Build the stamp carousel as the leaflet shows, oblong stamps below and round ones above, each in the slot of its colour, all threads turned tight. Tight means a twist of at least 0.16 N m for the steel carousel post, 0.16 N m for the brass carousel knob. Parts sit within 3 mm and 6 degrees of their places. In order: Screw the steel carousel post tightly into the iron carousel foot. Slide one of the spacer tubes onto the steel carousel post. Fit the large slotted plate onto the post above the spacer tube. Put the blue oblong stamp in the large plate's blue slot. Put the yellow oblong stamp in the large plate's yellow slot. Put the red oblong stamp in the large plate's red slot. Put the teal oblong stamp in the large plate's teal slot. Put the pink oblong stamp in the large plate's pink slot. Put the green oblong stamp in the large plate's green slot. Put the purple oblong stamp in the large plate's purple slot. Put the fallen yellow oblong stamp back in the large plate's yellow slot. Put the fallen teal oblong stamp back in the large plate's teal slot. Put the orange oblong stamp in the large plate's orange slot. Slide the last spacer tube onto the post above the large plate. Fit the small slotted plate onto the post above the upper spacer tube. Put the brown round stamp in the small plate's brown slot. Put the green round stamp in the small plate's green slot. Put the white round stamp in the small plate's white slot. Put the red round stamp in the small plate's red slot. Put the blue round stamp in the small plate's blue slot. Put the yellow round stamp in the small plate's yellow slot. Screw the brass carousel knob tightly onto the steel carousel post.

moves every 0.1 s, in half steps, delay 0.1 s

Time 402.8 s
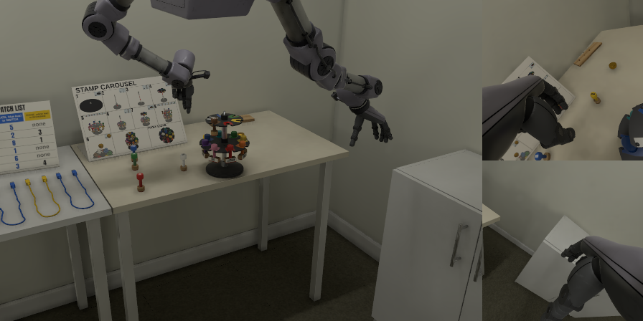C524 R605650642500600500587500549096t515488623i526605624m505606625r484606622l460602603e544566566 L450643703500600500516500401035t515478625i523429625m505429625r489460566l473462559e393555640

B439509500
B436509500
B438509500
B442508500
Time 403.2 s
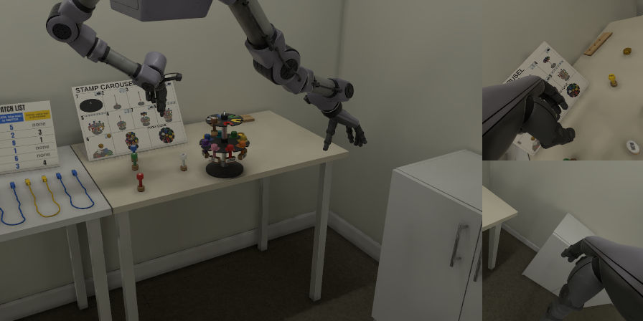C524 R580650632500600500587500549096t515488623i526605624m505606625r484606622l460602603e520566557 L426643694500600500516500401035t515478625i523429625m505429625r489460566l473462559e368555631

B450507500
B459506500
B470504500
B483502500
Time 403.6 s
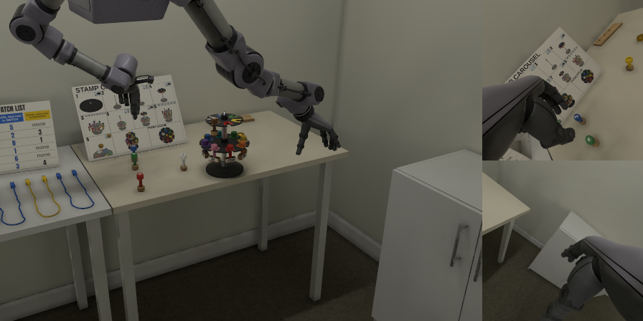C524 R559651624500600500587500548096t515488623i526605624m505606625r484606622l460602603e499566549 L405643685500600500516500401035t515478625i523429625m505429625r489460566l473462559e347555623

hold
hold
hold
hold
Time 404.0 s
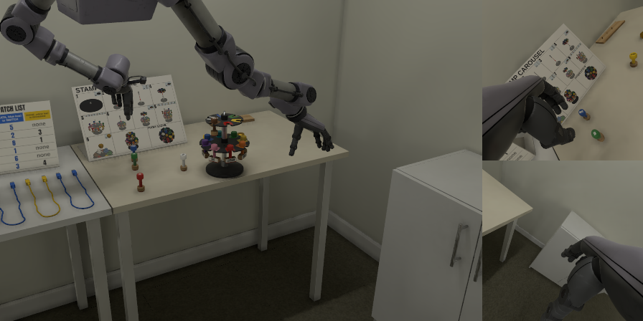C524 R555650623500600500587500548096t515488623i526605624m505606625r484606622l460602603e495566547 L401643684500600500516500401035t515478625i523429625m505429625r489460566l473462559e343555622

hold
hold
hold
R500508500e500508500 L500508500e500508500
R500522500e500522500 L500522500e500522500
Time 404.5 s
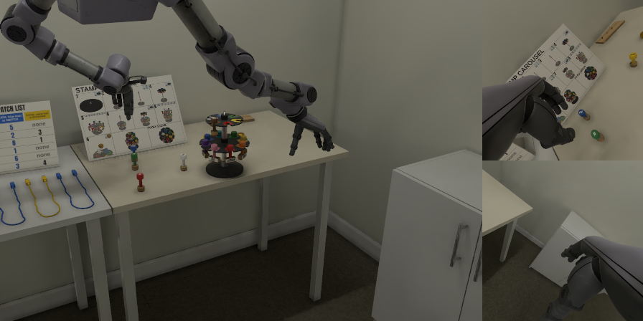C524 R555651623500600500587500548096t515488623i526605624m505606625r484606622l460602603e495566548 L401643684500600500516500401035t515478625i523429625m505429625r489460566l473462559e343555622

R500536500e500536500 L500536500e500536500
R500548500e507536503 L500546500e502546496
R500554500e513532506 L500552500e506552494
R503546501e507536503 L500548500e502546496
